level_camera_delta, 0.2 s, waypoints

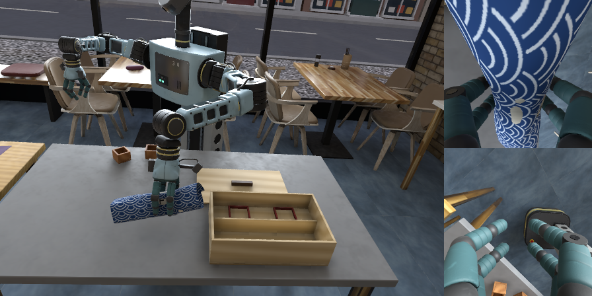R -611 544 1322, 0 100 0, 53 -1 85, 27, tips 18 -21 131, 19 21 131, -19 21 131, -19 -21 131. L -105 556 634, -1 96 -26, -3 -26 -96, 51, tips 18 35 130, 19 -32 131, -19 -35 132, -19 36 131. Base. Camera 704, 4 50 86, 100 -8 0

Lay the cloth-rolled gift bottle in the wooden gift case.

R500500500500500500501t500500500i500500500m500500500r500500500 L586492500501498500485t500470491i500541482m500547479r500454482 B500500500
